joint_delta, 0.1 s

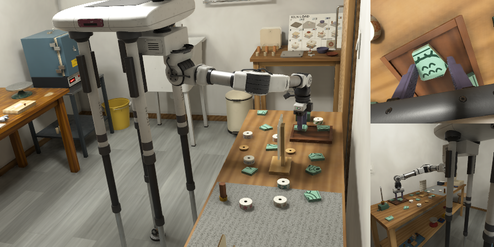R joints 11 88 -105 90 -92 76 -95, 693 302 49, 0 -1 -100, 8 100 -1, 52. Torso joints 664. Base. Camera 1110 -1451 877, -47 78 -40, 87 48 -10

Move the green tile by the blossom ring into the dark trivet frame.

R499496496499497496501490 B500500500
